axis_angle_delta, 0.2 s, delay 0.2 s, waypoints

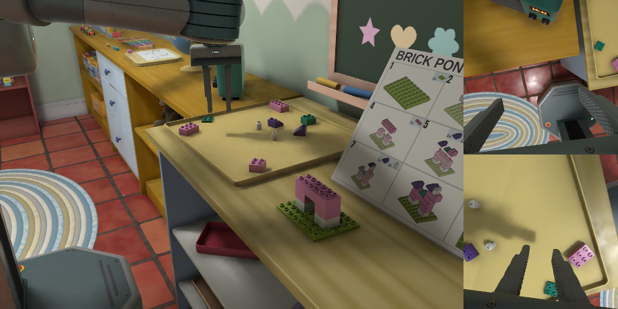R 551 -174 80, 0 -1 -100, -91 42 0, 38. L 489 184 317, 0 0 -100, 0 -100 0, 128. Base. Camera 133 -1222 442, 36 84 -41, 91 -41 -5

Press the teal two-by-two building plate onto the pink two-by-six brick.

right position: 0.2 9.8 -1.7; rotation: 0.05 -0.06 -1.00 6.1
left position: 0.0 0.0 0.0; rotation: -0.70 -0.72 -0.02 0.1
base: 0.0 -0.1 0.0
